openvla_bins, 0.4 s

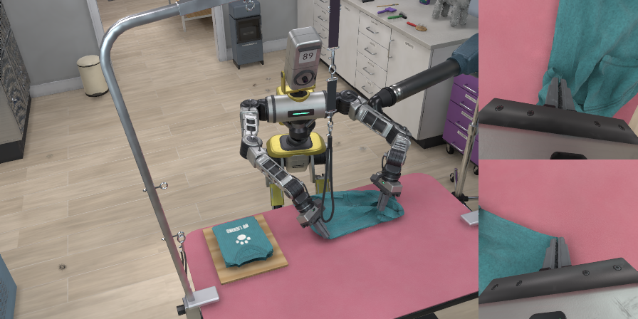R 322 277 1768, 58 81 10, -58 50 -64, 3. L 545 183 1830, -15 91 39, -30 -42 86, 4. Base. Camera 2189, -8 -82 -57

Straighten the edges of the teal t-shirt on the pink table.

127 130 126 126 136 127 11 133 131 113 121 101 128 6 128 128 128
